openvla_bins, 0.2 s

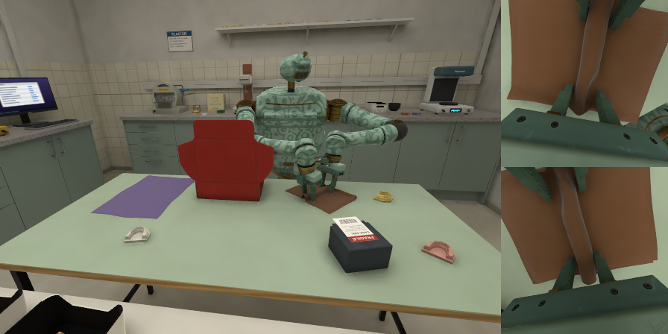R 243 119 1005, 18 88 45, 57 28 -77, 35. L 338 92 1072, -10 96 27, -57 -28 77, 43. Base. Camera 487, -2 -94 -35

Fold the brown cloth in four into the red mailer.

128 128 128 128 128 128 60 128 128 128 128 128 128 80 128 128 128
